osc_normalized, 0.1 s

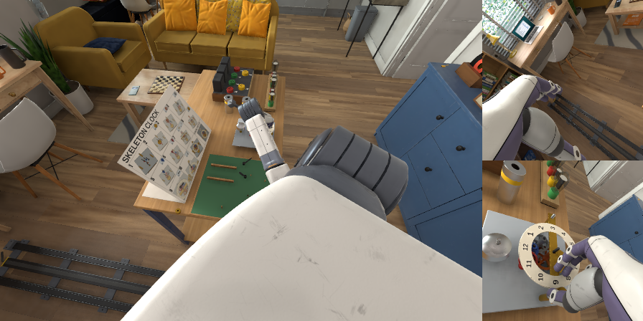R 408 -584 109, 0 1 -100, 4 -100 -1, 26, tips 18 24 125, 24 65 125, 7 66 125, -10 40 66, -21 39 59. L 540 150 492, 0 0 -100, -100 0 0, 96, tips 15 12 123, 21 -106 124, 4 -106 125, -13 -107 122, -28 -104 102. Base. Head -52 55. Camera 95 -57 737, 36 -45 -82, -78 -62 0

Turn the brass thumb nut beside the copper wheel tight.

[-0.010, -0.030, 0.000, 0.001, 0.002, 0.057, 0.54, -0.004, 0.008, -0.001, 0.000, 0.000, 0.000, 0.000, 0.000, 0.000, 0.000, 0.000, 0.000, 0.000, 0.000, 0.000, 0.000, 0.000, 0.000, 0.000, 0.000, 0.000, -1.00, 0.000, 0.000, 0.000, 0.000, 0.000, 0.000, 0.000, 0.000, 0.000, 0.000, 0.000, 0.000, 0.000, 0.000, 0.000, 0.000, 0.000, 0.000, 0.000, 0.000]
